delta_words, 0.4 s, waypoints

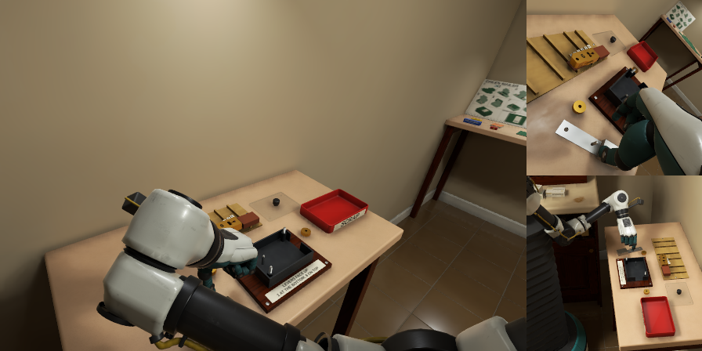R -35 395 340, 2 100 2, 58 -3 82, 27, tips 15 17 124, 15 76 125, 6 43 74, -10 40 67, -21 39 59. Base. Camera 1313, 4 47 88, 100 -9 0

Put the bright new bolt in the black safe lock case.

R right 3 down 19 near 19 cw 1 open 1t500500500i500501501m500500500r500500500l500500500 B500500500
